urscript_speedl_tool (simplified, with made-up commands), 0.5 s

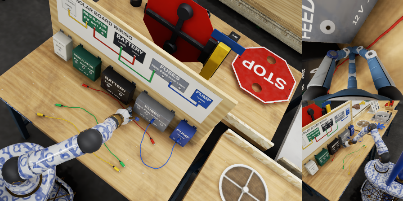R 189 1509 730, 43 67 61, -37 75 -56, 0, tips 0 -8 147, 6 2 147, -7 2 147. Base. Camera 1523, 18 86 47, 98 -21 0

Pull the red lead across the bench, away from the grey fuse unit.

speedl(in_tool([-0.002, 0.106, -0.118, 0.00, 0.00, 0.00]), a=5)
rq_move(255)
set_thumb([0.000, 0.013, -0.007])
set_index([-0.016, -0.010, -0.010])
set_middle([0.015, -0.008, -0.010])
set_base([0.000, 0.000, 0.000])
